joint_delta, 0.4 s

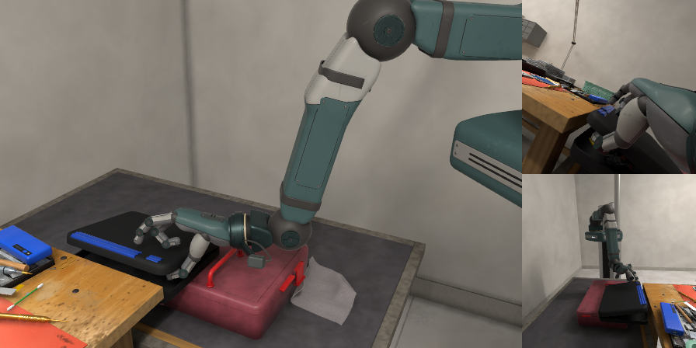R joints -72 78 88 -72 18, 254 664 146, 6 77 -63, 44 55 71, 44, tips 16 6 119, 15 87 121, 7 44 74. Torso joints 621. Camera -467 709 616, 87 -28 -41, -31 -95 1

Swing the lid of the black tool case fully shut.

R489503508503447499t500500501m499500500
